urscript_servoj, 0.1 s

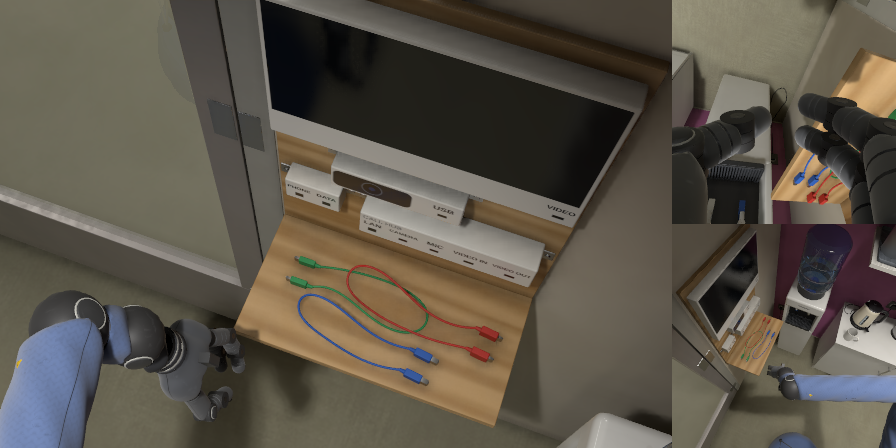R joints 135 7 -105 107 -69 21 112, 672 164 113, 33 3 -94, 17 98 9, 21, tips 0 -22 176, 15 21 178, -15 21 178. Torso joints 382. Base. Camera 804 -200 1398, 4 43 -90, 100 -8 1
servoj([2.3621, 0.1154, -1.8340, 1.8642, -1.2065, 0.3667, 1.9582])
rq_move(220)
set_thumb([0.000, -0.022, 0.176])
set_index([0.015, 0.021, 0.178])
set_middle([-0.015, 0.021, 0.178])
set_torso([0.382])
set_base([0.000, 0.000, 0.0000])

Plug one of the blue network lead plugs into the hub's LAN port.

servoj([2.3623, 0.1259, -1.8992, 1.8784, -1.2017, 0.1587, 2.0476])
set_thumb([0.000, -0.023, 0.176])
set_base([0.000, 0.000, -0.0003])
